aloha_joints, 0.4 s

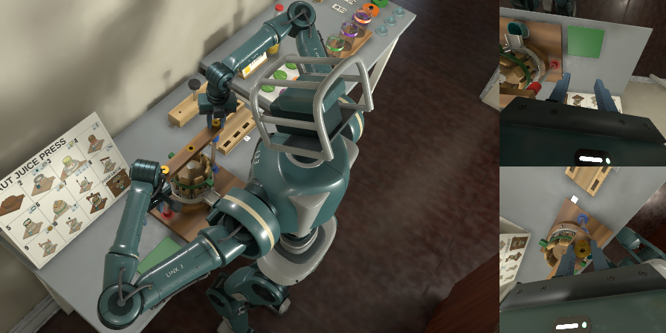R joints 118 30 -108 118 -69 77 124, 361 -82 286, 0 0 -100, -68 -73 0, 29. L joints 105 79 -90 139 -78 97 -126, 291 280 285, 1 0 -100, 12 99 0, 46. Torso joints 455. Base. Camera -175 659 1395, 26 -50 -82, -80 -59 11
[1.832, 1.383, -1.576, 2.427, -1.359, 1.688, -2.203, 0.41, 2.068, 0.525, -1.888, 2.053, -1.212, 1.338, 2.165, 0.26, 0.455, 0.000, 0.000, 0.000]

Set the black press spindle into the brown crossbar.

[1.832, 1.383, -1.576, 2.426, -1.359, 1.688, -2.204, 0.41, 2.069, 0.524, -1.890, 2.054, -1.211, 1.337, 2.181, 0.41, 0.455, 0.000, 0.000, 0.000]
